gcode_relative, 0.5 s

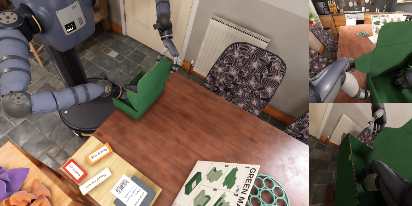R 492 -18 765, 16 14 -98, 48 86 20, 0, tips 13 49 121, 21 44 123, 5 52 125, -12 50 121, -27 53 110. L 537 172 889, 0 -57 -82, -100 -3 2, 75, tips 15 -2 124, 21 -92 125, 4 -92 125, -13 -92 122, -27 -93 108. Base. Camera 865 -444 1612, -28 47 -84, 81 59 6

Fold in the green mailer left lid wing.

T2 G91 G1 X-41.7 Y-53.4 Z-0.8 A0.2 B-0.1 C9.9 S74.7
T2 M100 (index) 0.2 1.2 0.3
